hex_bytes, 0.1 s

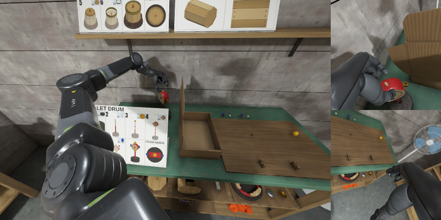R 441 326 46, 0 100 0, 74 0 67, 96, tips 15 -12 123, 21 106 124, 4 106 125, -13 107 122, -28 104 102. L -21 353 648, 27 95 -18, -81 12 -58, 24, tips 15 -19 124, 15 -72 126, 6 -45 63, -10 -43 56, -22 -42 51. Base. Head 48 38. Camera 603, -1 63 78, 100 2 0

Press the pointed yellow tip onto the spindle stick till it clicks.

8027F67FC8008008000008008008008008008008008008008008008008008008008EB8397768457B4763A6D80080080080080080080080080D80080381D80180381C800800800800800
